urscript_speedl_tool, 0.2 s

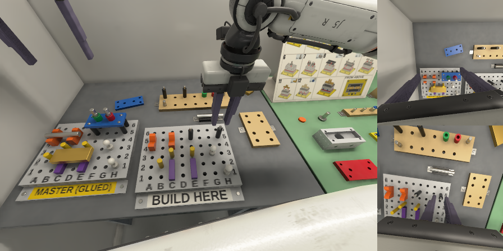R 92 304 265, 0 100 1, 100 0 7, 27. L -333 167 365, 0 100 0, 98 0 21, 128. Base. Head -12 51. Camera 1254, 0 78 63, 100 0 0

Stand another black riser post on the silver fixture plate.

speedl(in_tool([0.109, -0.090, -0.110, 0.00, 0.09, 0.00]), a=5) # right
rq_move(202) # right
speedl(in_tool([0.000, 0.000, 0.000, 0.00, 0.00, 0.00]), a=5) # left
rq_move(0) # left
set_base([0.000, 0.000, 0.00])
set_head([0.00, 0.00])
